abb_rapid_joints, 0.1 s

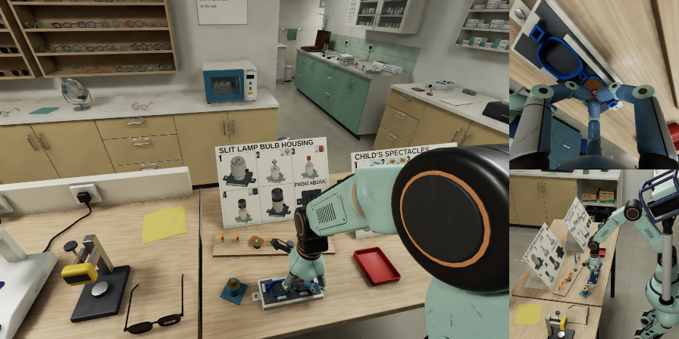R joints -14 25 112 -3 36 73, 430 114 27, 0 0 -100, 54 -84 0, 9, tips 0 -14 131, 10 6 130, -10 6 130. Torso joints 289. Base. Camera 60 217 659, 83 6 -56, 8 -100 0
MoveAbsJ [-14.3,25.0,111.9,-2.5,36.3,73.3], vmax, fine, tool0;
g_MoveTo 8.9;
Set_thumb [0.0,-14.2,131.0];
Set_index [10.0,5.9,130.3];
Set_middle [-10.1,5.8,130.4];
Set_torso [289.0];
Set_base [0.0,0.0,0.0];

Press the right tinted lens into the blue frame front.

MoveAbsJ [-14.3,25.7,111.9,-2.6,35.6,73.3], vmax, fine, tool0;
g_MoveTo 14.9;
Set_thumb [0.0,-15.2,132.4];
Set_index [13.5,7.5,132.6];
Set_middle [-13.6,7.4,132.8];
